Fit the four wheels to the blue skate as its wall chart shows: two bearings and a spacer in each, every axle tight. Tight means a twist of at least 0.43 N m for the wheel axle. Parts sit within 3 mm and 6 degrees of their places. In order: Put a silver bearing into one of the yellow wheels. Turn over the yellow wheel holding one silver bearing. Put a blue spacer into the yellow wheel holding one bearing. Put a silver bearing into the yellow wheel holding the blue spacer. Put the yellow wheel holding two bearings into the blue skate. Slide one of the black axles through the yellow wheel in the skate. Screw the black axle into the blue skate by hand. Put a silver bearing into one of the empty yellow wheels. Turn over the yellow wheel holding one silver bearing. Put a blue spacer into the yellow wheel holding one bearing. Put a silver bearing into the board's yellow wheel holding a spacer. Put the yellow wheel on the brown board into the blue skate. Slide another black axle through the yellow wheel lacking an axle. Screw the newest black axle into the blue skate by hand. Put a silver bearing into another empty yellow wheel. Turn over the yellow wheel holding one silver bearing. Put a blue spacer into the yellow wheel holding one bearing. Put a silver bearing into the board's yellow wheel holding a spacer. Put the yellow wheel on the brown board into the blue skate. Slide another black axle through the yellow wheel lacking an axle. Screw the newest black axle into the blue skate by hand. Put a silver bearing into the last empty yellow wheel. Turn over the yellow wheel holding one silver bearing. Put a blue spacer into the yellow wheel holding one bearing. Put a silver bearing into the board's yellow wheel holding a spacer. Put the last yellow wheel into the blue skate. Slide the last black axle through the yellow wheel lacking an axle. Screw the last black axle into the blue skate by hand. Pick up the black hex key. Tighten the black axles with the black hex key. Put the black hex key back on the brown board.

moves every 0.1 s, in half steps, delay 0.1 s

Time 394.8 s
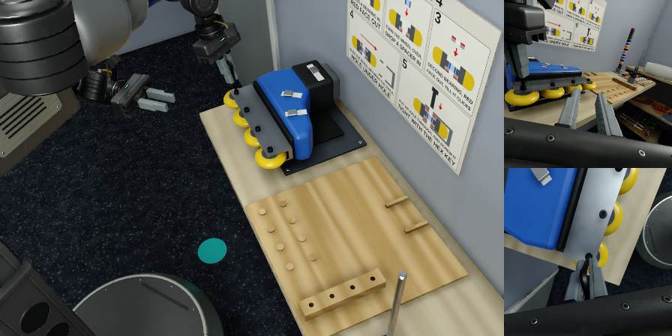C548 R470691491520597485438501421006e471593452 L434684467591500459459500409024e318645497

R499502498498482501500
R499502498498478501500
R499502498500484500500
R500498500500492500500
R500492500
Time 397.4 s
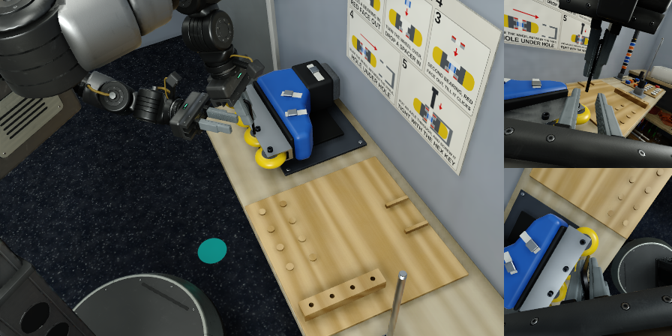C548 R483678438523597490459500409005e510574425 L474683442591500459459500409024e355651479

hold
R500500500
hold
hold
L507500497
L518500492
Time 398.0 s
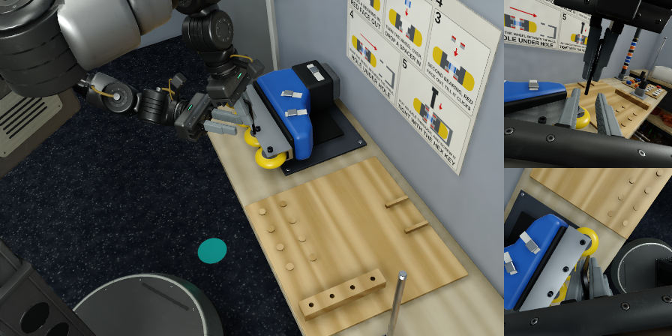C548 R483678438523597489459500409005e510574425 L476683441591500459459500409024e356651478

L532500484
L539500480
L535498485
L522498490
L509500496
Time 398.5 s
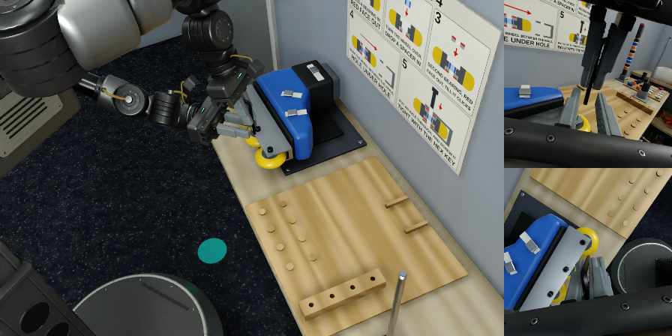C548 R483678438523597489459500409005e510574425 L484683437591500459459500409024e364650473

hold
hold
L500498500500500500476
hold
L500500500
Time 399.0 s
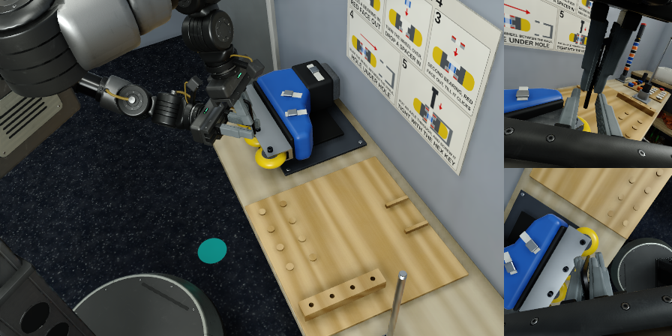C548 R483678438523597489459500409005e510574425 L485683437591500459459500409024e366650472

hold
hold
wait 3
R500500500500500500514
R500498500500500500513
hold
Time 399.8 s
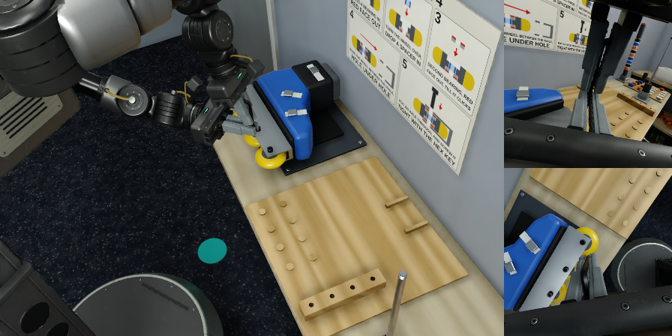C548 R483678438523597489459500409006e510574425 L485683437591500459459500409005e366650472

hold
hold
hold
R500492500
R500476500
R500450500e499454498
